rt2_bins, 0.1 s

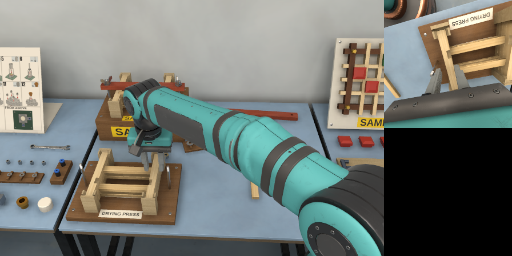R 505 280 108, 0 -1 -100, 14 99 -1, 31. Camera -200 213 802, 78 -5 -63, -8 -100 -2

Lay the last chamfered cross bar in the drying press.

0 129 109 132 128 128 128 183
